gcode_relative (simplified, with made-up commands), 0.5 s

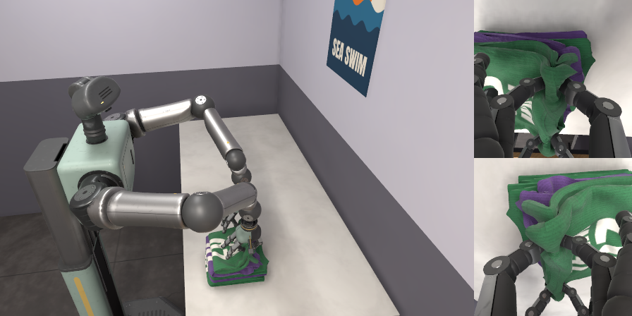R 530 -145 953, 0 18 -98, -100 1 0, 7, tips 0 -14 144, 23 78 145, 0 11 145, -23 89 140. L 533 -15 952, 0 -6 -100, 100 -2 0, 7, tips 0 14 144, 23 -78 145, 0 -11 145, -23 -78 145. Base. Camera 365 -1031 1939, 12 83 -54, 99 -15 -1

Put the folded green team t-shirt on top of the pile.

T1 G91 G1 X-3.0 Y3.1 Z-9.7 A0.0 B0.0 C0.0 S0.0
T2 G91 G1 X-1.5 Y2.2 Z-8.1 A0.0 B0.0 C0.0 S0.0
